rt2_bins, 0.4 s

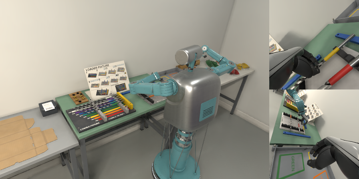R 399 -419 227, 1 0 -100, 71 71 1, 19, tips 15 30 125, 24 63 125, 7 64 126. L 535 20 33, 11 0 -99, -99 -1 -11, 6, tips 15 -37 124, 24 -58 126, 6 -59 125. Base. Camera -728 1110 970, 69 -52 -50, -57 -82 5

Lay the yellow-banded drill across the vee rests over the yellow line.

0 128 128 128 128 128 128 205 128 128 128 128 128 128 128 128 128 128 129 139 128 128 128 255 128 128 128 128 128 128 128 128 128 128 128 128
